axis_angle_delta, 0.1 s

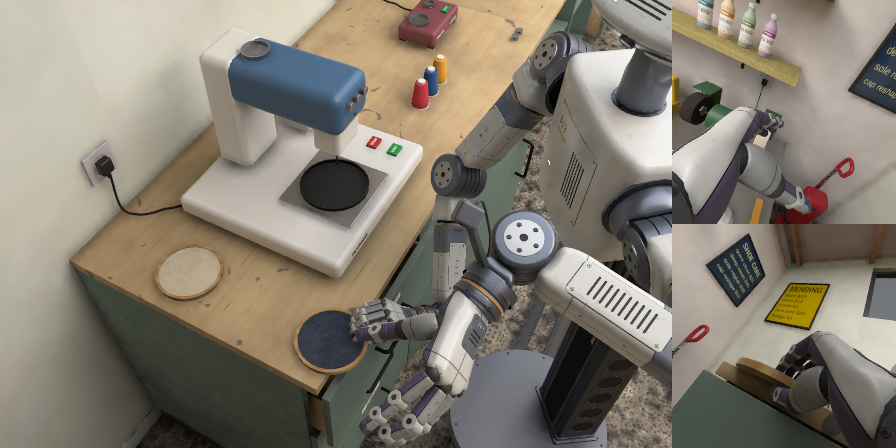R 499 50 6, 94 21 -26, 26 6 96, 13, tips 15 33 123, 21 61 125, 4 62 125, -12 62 122, -28 64 110. L 524 424 564, 88 0 -48, -5 -99 -10, 96, tips 15 12 123, 21 -106 124, 4 -106 125, -13 -107 122, -28 -104 102. Camera 566 749 1203, -3 -65 -76, -100 9 -4

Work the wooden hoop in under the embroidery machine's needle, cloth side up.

right position: 0.1 0.1 0.0; gripper: 0.0; thumb: 0.0 0.6 -0.2; index: 0.0 -0.4 -0.1; middle: 0.0 -0.2 -0.1; ring: 0.0 -0.3 0.0; little: 0.0 -0.3 0.0
left position: 0.0 0.0 0.0
